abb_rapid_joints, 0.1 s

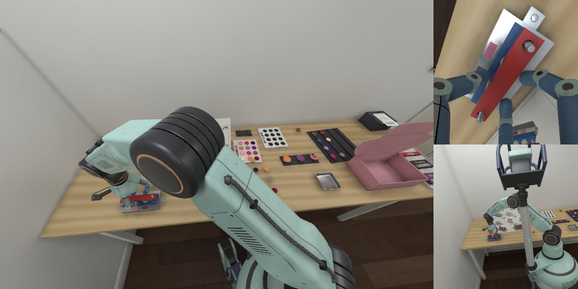R joints -47 38 83 -9 53 65, 370 422 60, -2 0 -100, 97 -23 -2, 41, tips 0 -31 147, 23 14 146, -23 14 146. Torso joints 194. Base. Camera 50 185 659, 61 -21 -77, -33 -95 0
MoveAbsJ [-46.8,38.2,82.5,-8.6,53.0,64.7], vmax, fine, tool0;
g_MoveTo 41.1;
Set_thumb [0.0,-30.8,146.7];
Set_index [23.5,14.2,145.7];
Set_middle [-23.5,14.0,146.0];
Set_torso [194.3];
Set_base [0.0,0.0,0.0];

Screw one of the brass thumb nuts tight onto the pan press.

g_MoveTo 45.4;
Set_thumb [0.0,-30.2,146.6];
Set_index [26.5,15.8,146.3];
Set_middle [-26.6,15.1,146.5];
Set_base [-0.1,0.1,0.0];
